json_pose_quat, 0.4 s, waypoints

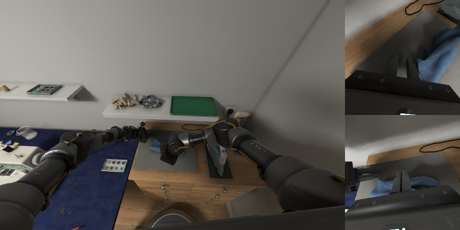R 568 -27 977, 84 -7 -54, -8 -100 0, 2. L 654 95 903, 27 -73 -63, -94 -34 0, 21. Base. Head -5 45. Camera 131 -6 1645, 70 -6 -71, -9 -100 0
{"right": {"position": [0.568, -0.027, 0.977], "rotation": [0.019, 0.878, -0.033, 0.477], "gripper": 0.002}, "left": {"position": [0.654, 0.095, 0.903], "rotation": [0.246, 0.740, -0.518, 0.352], "gripper": 0.021}, "base": [0.000, 0.000, 0.000], "head": [-0.087, 0.787]}

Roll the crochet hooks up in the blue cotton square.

{"right": {"rotation": [0.019, 0.881, -0.033, 0.471], "gripper": 0.003}, "left": {"position": [0.656, 0.068, 0.903], "rotation": [0.244, 0.734, -0.538, 0.335]}}
